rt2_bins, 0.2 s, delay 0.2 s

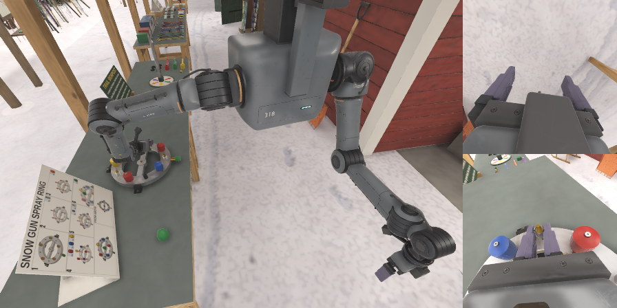R -374 -556 68, -80 33 -50, 38 92 0, 19. L 542 206 48, 0 0 -100, 0 -100 0, 94. Base. Camera 641 -354 832, -70 18 -69, 28 96 -3

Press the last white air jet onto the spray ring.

0 128 128 125 128 128 128 255 128 128 128 128 128 128 0 128 128 128
